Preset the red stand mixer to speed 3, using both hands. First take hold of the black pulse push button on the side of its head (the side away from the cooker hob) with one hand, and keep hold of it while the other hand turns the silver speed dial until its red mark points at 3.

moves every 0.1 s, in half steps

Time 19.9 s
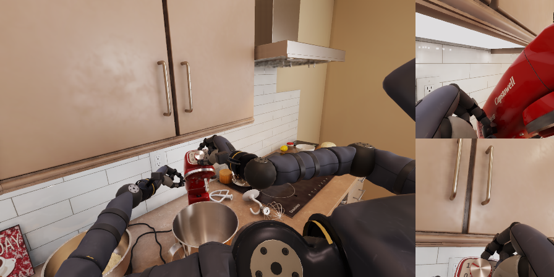C516 R493555395429547553504428570016t515525624i515568625m506544565r490542558l478541553e604557374 L471589419567558547516550415006t515468624i516440625m506455563r490457556l478458551e440585297

Rt501502500i500498500m500500501
Rt500499500i500501500m500500499r500500499l500500499
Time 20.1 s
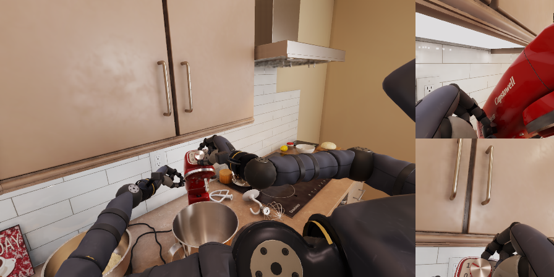C516 R493555395429547553504428570017t515525624i515569625m506544566r490542558l478541553e603560374 L471589419567558547516550415006t515468624i516440625m506455563r490457556l478458551e440585297

Rt500498500i500501500e500492500
Rt500497500i500503500
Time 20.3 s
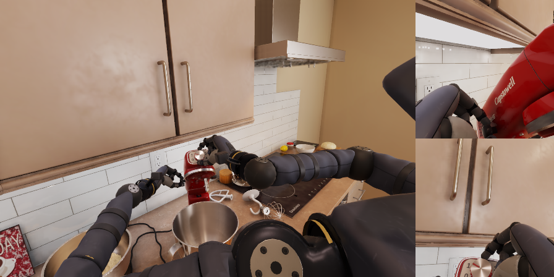C516 R493555395429547553504428570019t514523624i515570625m506544565r490542558l478541552e603560374 L471589419567558547516550415006t515468624i516440625m506455563r490457556l478458551e440585297

Rt500496500i500504500
Rt500496500i500504500m500500503r500500502l500500502
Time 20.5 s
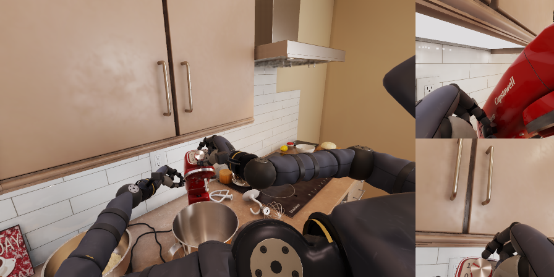C516 R493555395429547553504428570022t514521624i515573625m506544565r490542558l478541552e603559374 L471589419567558547516550415006t515468624i516440625m506455563r490457556l478458551e440585297

Rm500499506r500499504l501498503
Rm500500506l501499505
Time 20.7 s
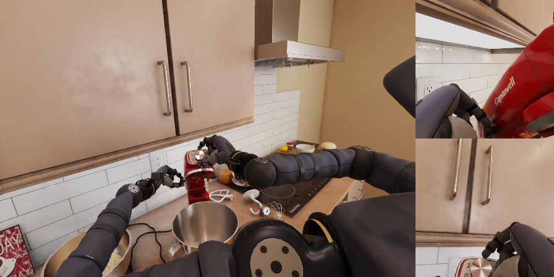C516 R493555395429547553504428570024t514519624i515574625m506543569r490541560l479540554e603559374 L471589419567558547516550415006t515468624i516440625m506455563r490457556l478458551e440585297

Ri500501500m500500505l500500503
Rm500500504r500500502l500500503
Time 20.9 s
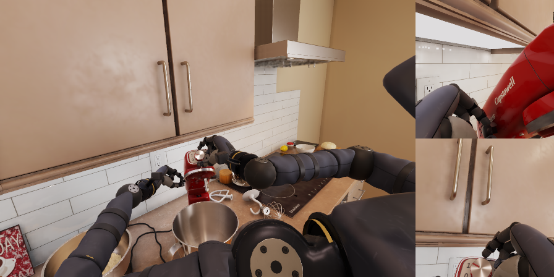C516 R493555395429547553504428570025t514519624i515575625m506544572r490541562l478540557e603559374 L471589419567558547516550415006t515468624i516440625m506455563r490457556l478458551e440585297

Rr500500502
Rt501500500r500500502l500500502e503484500
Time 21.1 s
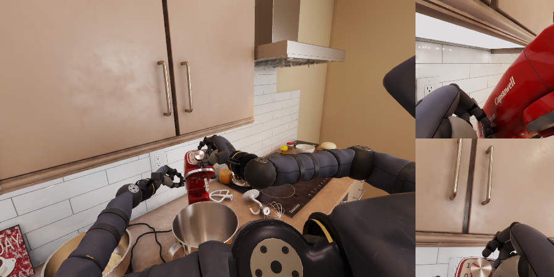C516 R493555395429547553504428570025t514519624i515575625m506543574r490541563l478539558e603559374 L471589419567558547516550415006t515468624i516440625m506455563r490457556l478458551e440585297

Rr500500502
Rr500500502l500500501
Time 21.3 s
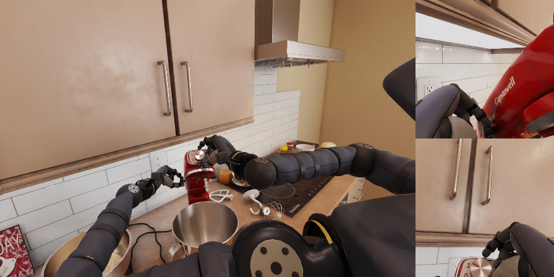C516 R493555395429547553504428570025t515519624i515575625m506543574r490541564l478540559e604557374 L471589419567558547516550415006t515468624i516440625m506455563r490457556l478458551e440585297

R500498500501494490500r500500502
R499496502504486474500
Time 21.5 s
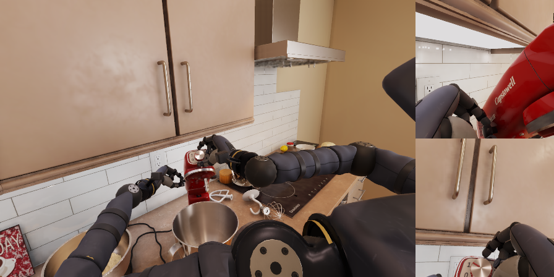C516 R493555396430551551498428569025t515519624i515575625m506543574r490541566l478539559e604557375 L471589419567558547516550415006t515468624i516440625m506455563r490457556l478458551e440585297

R499494502508478460500e527446502
R499494502510470448500
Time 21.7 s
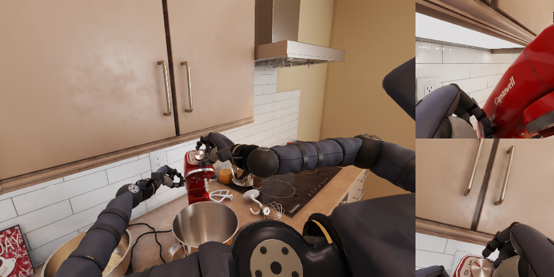C516 R493555396435560547480427566025t515519624i515575625m506543574r490541566l478539559e607551375 L471589419567558547516550415006t515468624i516440625m506455563r490457556l478458551e440585297

R499494502512466442500
R497494500515466439500e518414482
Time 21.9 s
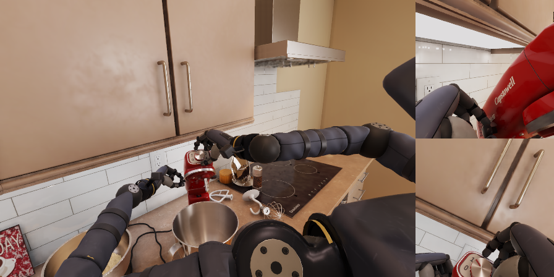C516 R493555396444571542456431558025t515519624i515575625m506543574r490541566l478539559e610544374 L471589419567558547516550415006t515468624i516440625m506455563r490457556l478458551e440585297

R496494499518466442500
R496494499520464443500
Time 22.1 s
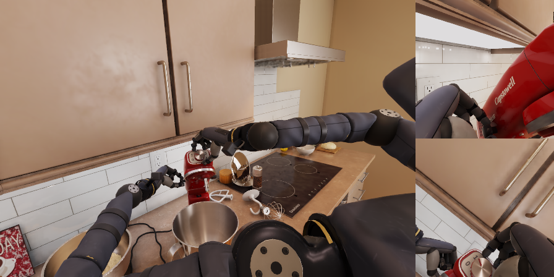C516 R492555396455579541436439546025t515519624i515575625m506543574r490541566l478539559e611534371 L471589419567558547516550415006t515468624i516440625m506455563r490457556l478458551e440585297

R496496499521462444500
R497496497521464447500
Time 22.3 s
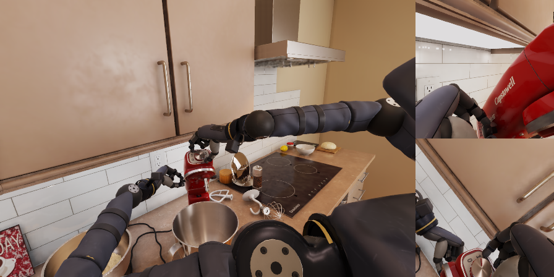C516 R492555396466584543419451532025t516519624i515575625m506543574r490541566l478539559e610527368 L471589419567558547516550415006t515468624i516440625m506455563r490457556l478458551e440585297

R497496497519468459500
R497498497515474470500
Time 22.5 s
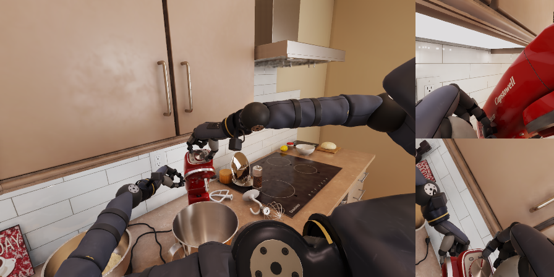C516 R492554395473585545410461519025t515519624i515575625m506543574r490541566l478539559e608523365 L471589419567558547516550415006t515468624i516440625m506455563r490457556l478458551e440585297

R501500498508484481500
hold
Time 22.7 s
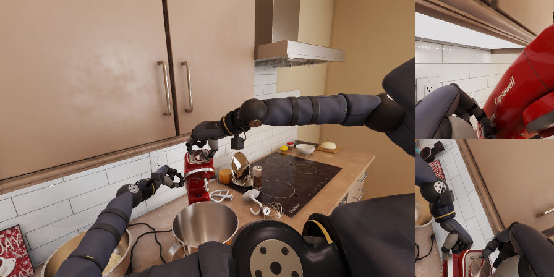C516 R492554395476585546407466514025t515519624i515575625m506543574r490541566l478539559e607523365 L471589419567558547516550415006t515468624i516440625m506455563r490457556l478458551e440585297

R501500498
hold
Rt499501500i500499500
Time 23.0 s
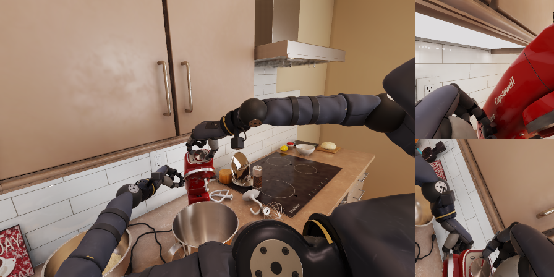C516 R492554395476585546407466514025t515519624i515575625m506543574r490541566l478539559e606523365 L471589419567558547516550415006t515468624i516440625m506455563r490457556l478458551e440585297

Rt499509500i500491500
R500500500501500498500t500503500i500497500l501500500
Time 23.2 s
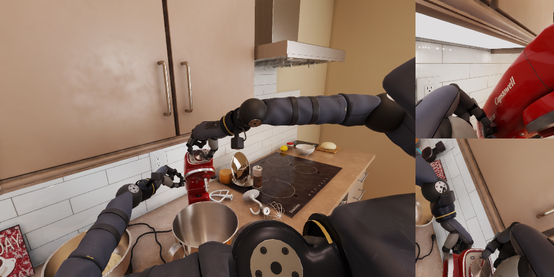C516 R492554395476585546407466514022t515521625i515573626m506543574r490541566l478539559e606523365 L471589419567558547516550415006t515468624i516440625m506455563r490457556l478458551e440585297

Rt501507499i501493499m500500498r500500498l501500499
Rt500499500i500494500m500500501r500499500l501500500
Ri500496500m500500501r500500501
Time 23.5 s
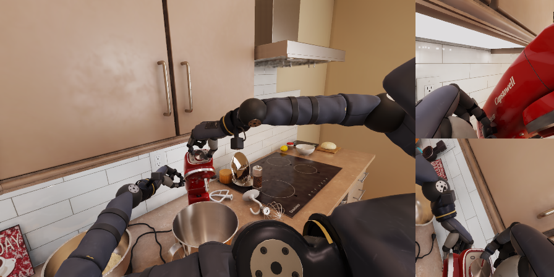C516 R492554395476585546407467514018t515523625i515568626m506543574r490540565l479539559e606523365 L471589419567558547516550415006t515468624i516440625m506455563r490457556l478458551e440585297

Rt500503499i500498499m500500501r500500501
R503500500t501509498i501495498m500500498r500500498l500500499
Rt501513497i501491497m500500497r500500497l500500497
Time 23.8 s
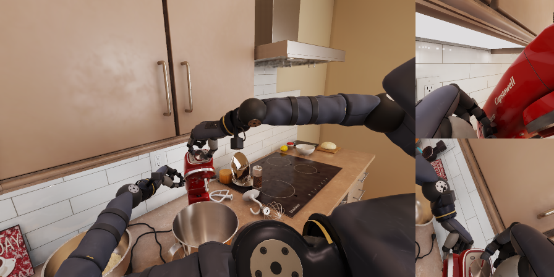C516 R492554395476585547407467514017t515524624i515568625m506543574r490540565l479539559e606523365 L471589419567558547516550415006t515468624i516440625m506455563r490457556l478458551e440585297

Rm500500497r500500497
Ri501490498m500500497r500500497l501500497
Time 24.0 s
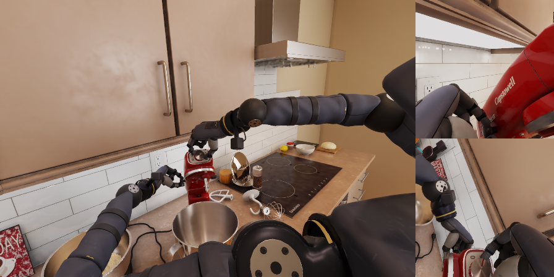C516 R492554396476585546407467514016t515525624i515568625m507543571r490540563l479539557e606523365 L471589419567558547516550415006t515468624i516440625m506455563r490457556l478458551e440585297

Rm500500497r500500497
Rm500500497r500500497l500500498
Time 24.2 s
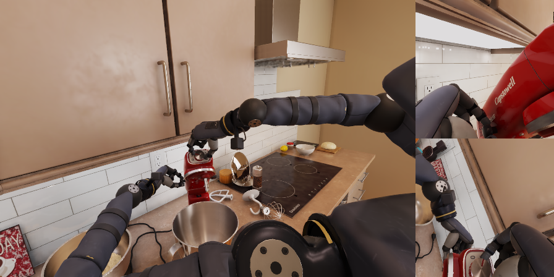C516 R492554396476585546407467514016t515525624i515568625m507543570r490540561l479540555e606523365 L471589419567558547516550415006t515468624i516440625m506455563r490457556l478458551e440585297

R501500498496506507500m500500497r500500497l500500498
R503500500492514519500
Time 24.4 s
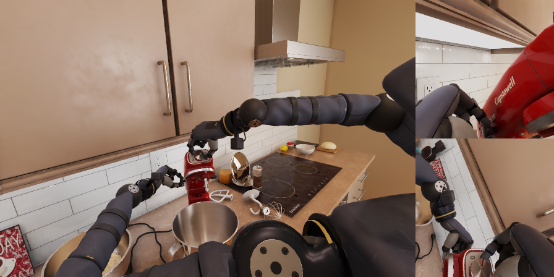C516 R492554395475585546408465516016t515525624i515568625m507543568r491540560l479540554e607523365 L471589419567558547516550415006t515468624i516440625m506455563r490457556l478458551e440585297

R504500501487522528500m500500497r500501497l500501498
R504500501482528537500
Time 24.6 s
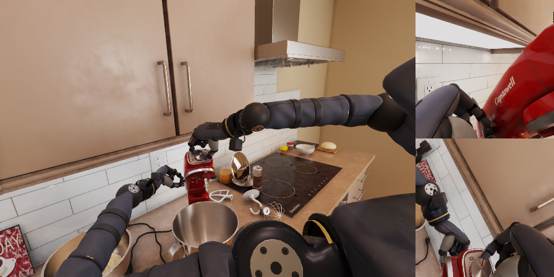C516 R492554395470585544413457525015t515525624i515568625m507543566r491540558l479540553e608523365 L471589419567558547516550415006t515468624i516440625m506455563r490457556l478458551e440585297

R506502502482532543500
R507502501482532545500m500501498r499501499l500501499
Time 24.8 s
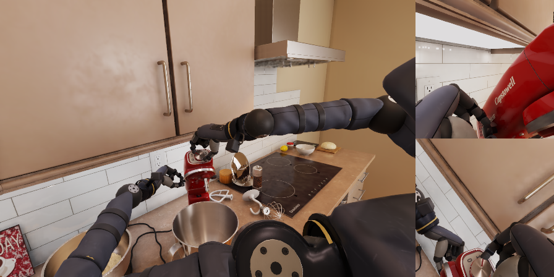C516 R492555396462582542424446537015t514525624i515568625m507543565r491541557l479541552e610526367 L471589419567558547516550415006t515468624i516440625m506455563r490457556l478458551e440585297

R506502500483532548500
R504502501483530548500
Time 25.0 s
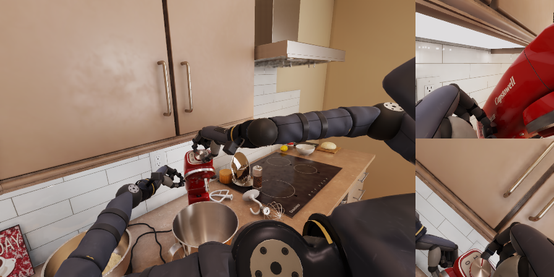C516 R493555396453578542440437549016t514526624i515568625m507544563r490541557l478541551e611532370 L471589419567558547516550415006t515468624i516440625m506455563r490457556l478458551e440585297

R506502500485530548500m500501499r500502499e491542513
R504504498487530549500e486532507
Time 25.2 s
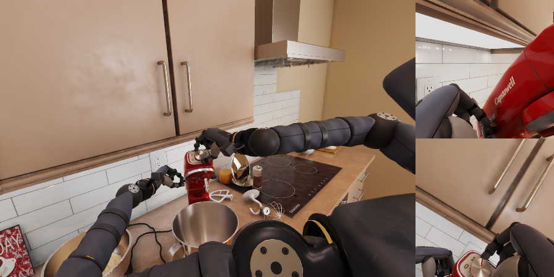C516 R493555396444571543457431559016t514525624i515568625m507545563r490542556l478541551e611537372 L471589419567558547516550415006t515468624i516440625m506455563r490457556l478458551e440585297

R504504498488528548500
R503504497489528546500
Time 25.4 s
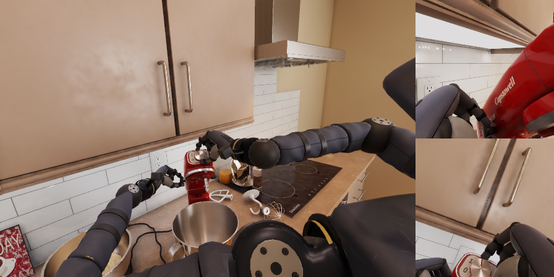C516 R493555396437563546477428565016t514525624i515568625m507545563r490543556l478541551e609541373 L471589419567558547516550415006t515468624i516440625m506455563r490457556l478458551e440585297

R503504497492524540500
R501502498495518530500
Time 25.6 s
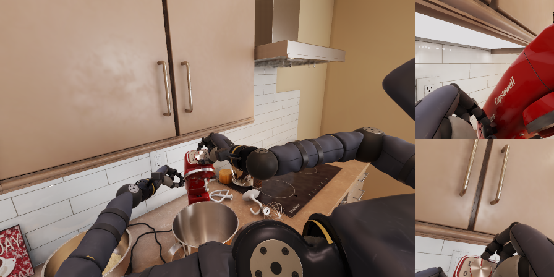C516 R493555395432554550494428569016t514525624i515568625m507545563r490543556l478541551e606547374 L471589419567558547516550415006t515468624i516440625m506455563r490457556l478458551e440585297

R501502498497510519500
hold
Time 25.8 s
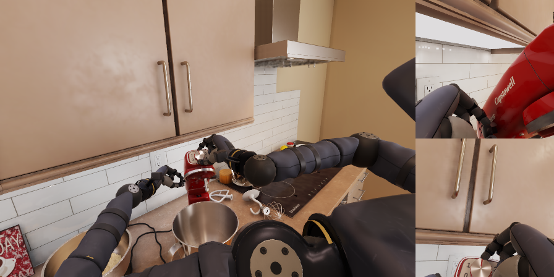C516 R493555395431549553503429570016t514525624i515568625m507545563r490543556l478541551e604550374 L471589419567558547516550415006t515468624i516440625m506455563r490457556l478458551e440585297

hold
hold
hold
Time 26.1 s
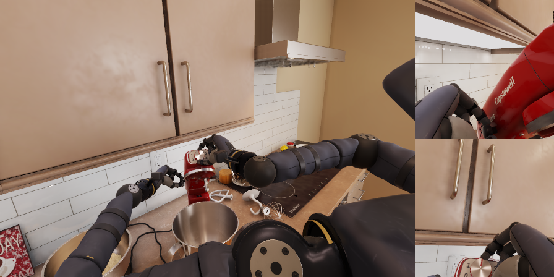C516 R493555395430549553503429570016t514525624i515568625m507545563r490543556l478541551e604550374 L471589419567558547516550415006t515468624i516440625m506455563r490457556l478458551e440585297

Re496520502
Re496542505
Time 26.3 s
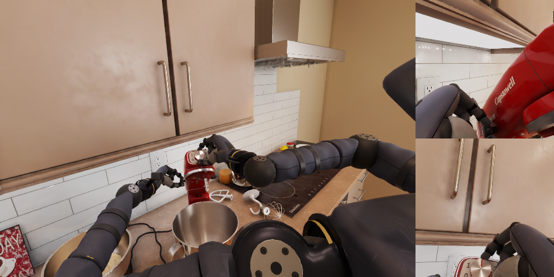C516 R493555395431549553503429570016t514525624i515568625m507545563r490543556l478541551e604552374 L471589419567558547516550415006t515468624i516440625m506455563r490457556l478458551e440585297

Rt501506499i501493499
Rt500501500i500498500
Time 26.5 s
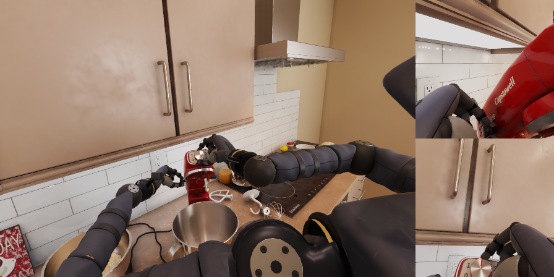C516 R493555395431549553503429570016t514525624i515568625m507545563r490543556l478541551e603556374 L471589419567558547516550415006t515468624i516440625m506455563r490457556l478458551e440585297

Rt500499500i500501500
Rt500498500i500502500
Rt500497500i500503500
Rt500496500i500504500
